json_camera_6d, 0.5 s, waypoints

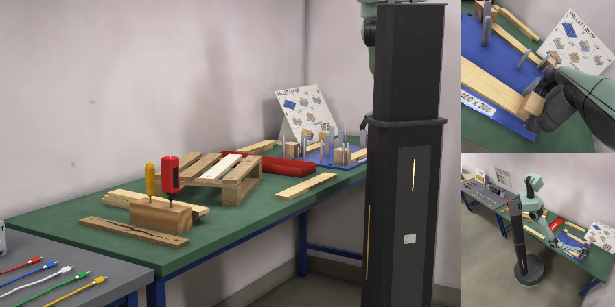R 669 -80 3074, 1 98 22, -82 -12 57, 70, tips 20 12 148, 31 100 150, 8 100 150, -13 49 79. Base. Camera 1496, 0 -98 -21
{"arm": {"position": [0.669, -0.080, 3.074], "rotation": [-0.579, 0.185, -0.794, -0.815, -0.120, 0.566], "gripper": 0.070, "thumb": [0.020, 0.012, 0.148], "index": [0.031, 0.100, 0.150], "middle": [0.008, 0.100, 0.150], "ring": [-0.013, 0.049, 0.079]}, "base": [0.000, 0.000, 0.000]}

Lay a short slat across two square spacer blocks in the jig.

{"arm": {"position": [0.622, -0.155, 3.063], "rotation": [-0.575, 0.186, -0.796, -0.818, -0.118, 0.563], "gripper": 0.070, "thumb": [0.019, 0.011, 0.149], "index": [0.031, 0.101, 0.150], "middle": [0.008, 0.100, 0.150], "ring": [-0.013, 0.049, 0.079]}, "base": [0.000, 0.000, 0.000]}
